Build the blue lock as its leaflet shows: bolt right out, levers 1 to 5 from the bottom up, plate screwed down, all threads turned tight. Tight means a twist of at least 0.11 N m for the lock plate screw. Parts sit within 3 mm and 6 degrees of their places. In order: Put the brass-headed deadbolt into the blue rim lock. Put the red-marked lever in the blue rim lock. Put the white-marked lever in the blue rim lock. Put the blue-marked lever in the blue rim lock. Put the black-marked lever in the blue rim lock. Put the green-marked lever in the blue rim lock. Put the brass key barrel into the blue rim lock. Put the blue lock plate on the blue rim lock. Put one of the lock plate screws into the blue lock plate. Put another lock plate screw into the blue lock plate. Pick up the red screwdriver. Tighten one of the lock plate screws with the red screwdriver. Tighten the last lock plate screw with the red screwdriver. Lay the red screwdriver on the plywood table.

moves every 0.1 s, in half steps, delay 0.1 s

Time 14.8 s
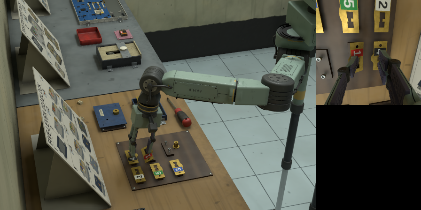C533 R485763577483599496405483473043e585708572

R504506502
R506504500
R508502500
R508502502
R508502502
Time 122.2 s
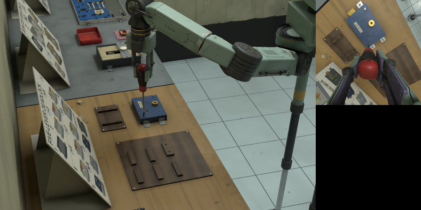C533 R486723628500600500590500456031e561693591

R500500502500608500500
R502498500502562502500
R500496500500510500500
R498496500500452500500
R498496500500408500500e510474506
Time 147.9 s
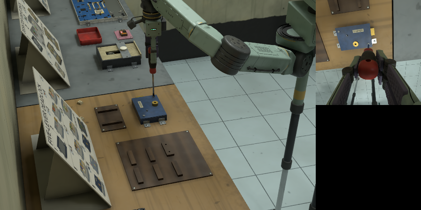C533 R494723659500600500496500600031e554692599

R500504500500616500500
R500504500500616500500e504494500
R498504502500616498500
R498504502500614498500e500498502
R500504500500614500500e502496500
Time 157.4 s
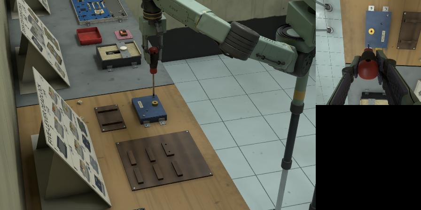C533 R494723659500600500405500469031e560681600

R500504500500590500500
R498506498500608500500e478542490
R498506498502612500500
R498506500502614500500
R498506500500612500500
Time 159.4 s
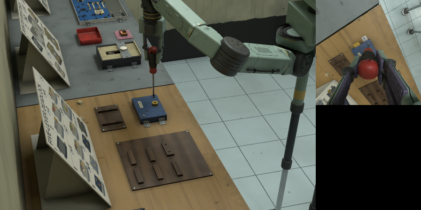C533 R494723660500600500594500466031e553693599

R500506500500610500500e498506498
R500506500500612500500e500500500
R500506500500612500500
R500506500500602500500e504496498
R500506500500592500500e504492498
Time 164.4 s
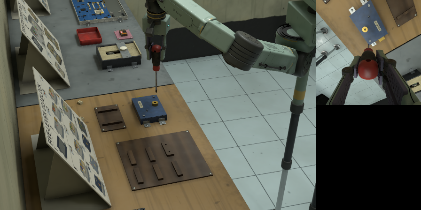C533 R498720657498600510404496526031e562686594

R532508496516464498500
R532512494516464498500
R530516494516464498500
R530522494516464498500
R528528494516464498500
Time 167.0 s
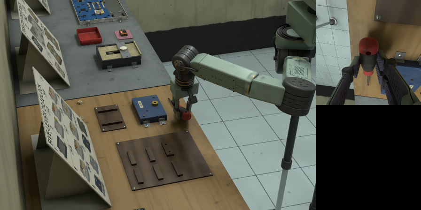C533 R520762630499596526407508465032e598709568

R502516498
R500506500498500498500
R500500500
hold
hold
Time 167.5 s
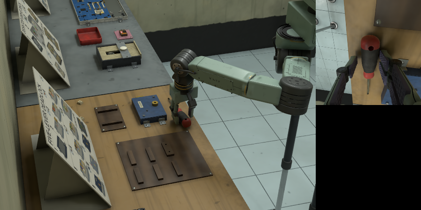C533 R521766629501597523407509465046e597709568

hold
hold
R500470500
R502440500498502502534
R508420502494506506500
R518416504490512512500
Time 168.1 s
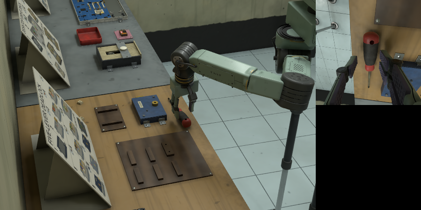C533 R521758629500598522406507466048e597706569

R526426508486520516500e528464504
R534438508480524520500e532470504
R536452508478526520500
R536460508478526518500
R534464508478526516500
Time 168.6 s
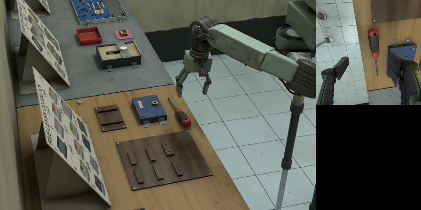C533 R529741631486599507402487485080e605696570

R534468508478524516500
R530474508480522514500
R524480506484518510500
R512490502490510506500
hold
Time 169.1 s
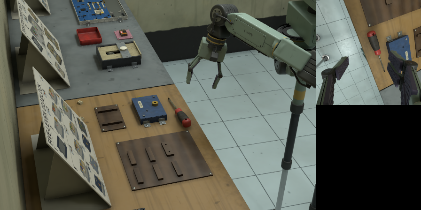C533 R537734633474596493404474508080e613690571

R500500502
hold
R500500500
hold
hold
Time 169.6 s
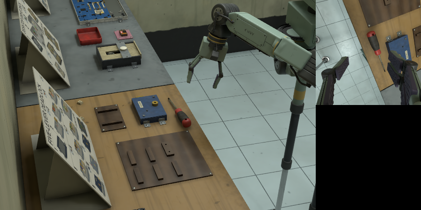C533 R537734633473596493404474508080e613690571

hold
hold
hold
hold
hold
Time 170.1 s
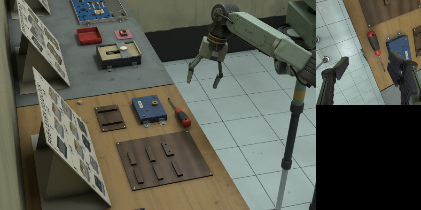C533 R537734633473596493404474508080e613690571

done
